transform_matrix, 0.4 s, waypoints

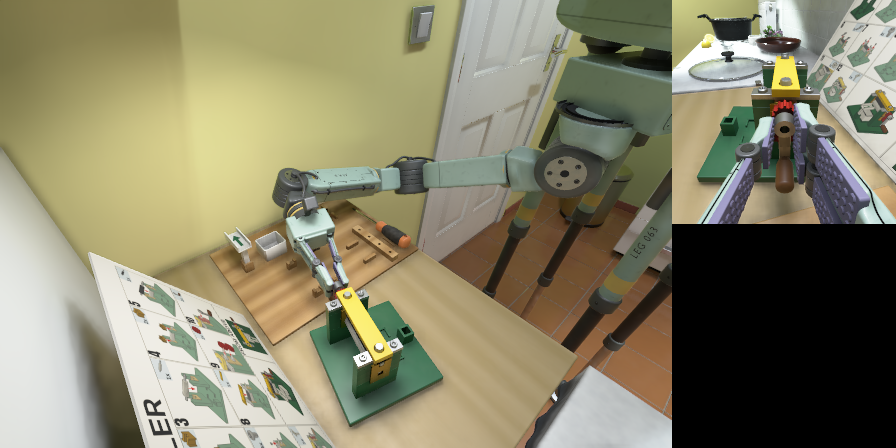R 740 47 101, -12 97 -22, 99 12 0, 17. Base. Camera 845 415 532, -22 -75 -62, -96 29 -1
matrix: -0.026 0.993 -0.118 0.740 0.219 0.121 0.968 0.047 0.975 -0.001 -0.221 0.101; gripper: 0.017
base: 0.000 0.000 0.000

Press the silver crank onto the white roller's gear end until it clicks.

matrix: -0.029 0.993 -0.118 0.739 0.224 0.121 0.967 0.056 0.974 0.002 -0.226 0.102; gripper: 0.000
